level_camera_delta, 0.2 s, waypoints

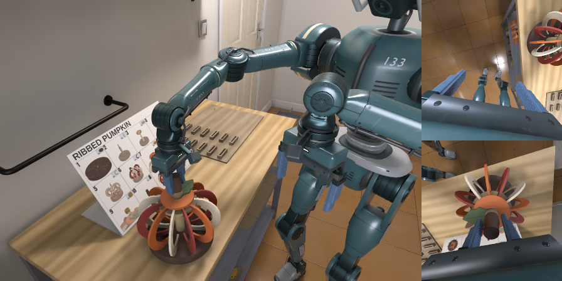R -101 508 565, 1 100 0, -50 0 -87, 41. L 190 393 424, 0 100 0, -58 0 81, 110. Base. Camera 719, 0 54 84, 100 1 0

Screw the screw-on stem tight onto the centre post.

R500500500499444500500 L500500500 B500500500
